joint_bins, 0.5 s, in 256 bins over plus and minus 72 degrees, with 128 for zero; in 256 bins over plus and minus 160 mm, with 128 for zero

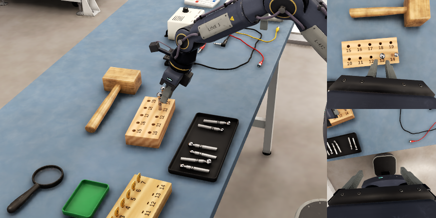R joints -32 29 20 83 -22 86 56, 375 38 291, 0 0 -100, 0 -100 0, 110. L joints 2 39 -1 85 -31 35 17, 616 254 90, 37 1 -93, 2 -100 0, 22. Torso joints 526. Camera 60 1336 872, 38 -73 -56, -90 -44 -5

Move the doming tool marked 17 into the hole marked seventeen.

128 128 128 128 128 128 128 255 129 136 127 124 127 123 128 50 128
